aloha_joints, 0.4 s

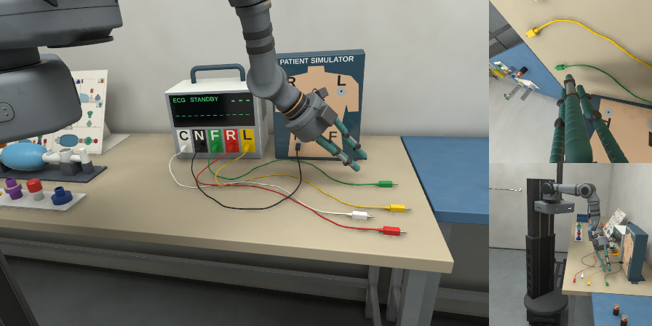R joints 43 -62 80 88 66 -42 86, 713 -70 67, 63 -29 -72, -65 31 -69, 26. Torso joints 908. Base. Camera 128 -581 432, 43 79 -43, 86 -51 -8
[0.743, -1.081, 1.396, 1.532, 1.160, -0.728, 1.509, 0.21, 0.908, 0.000, 0.000, 0.000]

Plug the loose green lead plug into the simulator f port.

[0.554, -0.871, 1.487, 1.394, 1.450, -0.799, 1.428, 0.21, 0.908, 0.000, 0.000, 0.001]
